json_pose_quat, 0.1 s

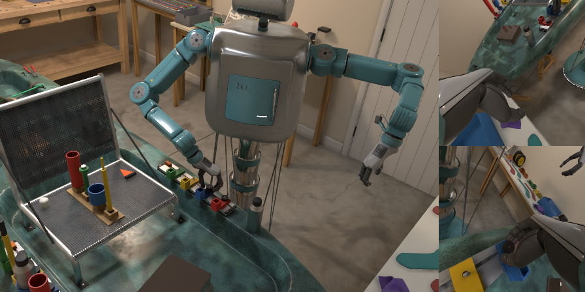R 318 -104 32, 1 -1 -100, 3 100 -1, 31, tips 14 23 124, 24 68 125, 7 69 125. L 364 459 248, -24 20 -95, -73 61 31, 40, tips 15 -19 124, 24 -74 125, 6 -74 126. Base. Camera 1553 144 1066, -82 -15 -55, -22 97 6
{"right": {"position": [0.318, -0.104, 0.032], "rotation": [0.003, 0.013, 1.000, -0.003], "gripper": 0.031, "thumb": [0.014, 0.023, 0.124], "index": [0.024, 0.068, 0.125], "middle": [0.007, 0.069, 0.125]}, "left": {"position": [0.364, 0.459, 0.248], "rotation": [0.066, 0.419, -0.894, -0.143], "gripper": 0.040, "thumb": [0.015, -0.019, 0.124], "index": [0.024, -0.074, 0.125], "middle": [0.006, -0.074, 0.126]}, "base": [0.000, 0.000, 0.000]}

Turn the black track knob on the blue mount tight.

{"right": {"position": [0.318, -0.103, 0.032], "rotation": [0.000, -0.225, 0.974, -0.002], "thumb": [0.015, 0.024, 0.124], "index": [0.024, 0.070, 0.125]}, "left": {"position": [0.364, 0.459, 0.247], "thumb": [0.016, -0.020, 0.124], "middle": [0.006, -0.073, 0.125]}}
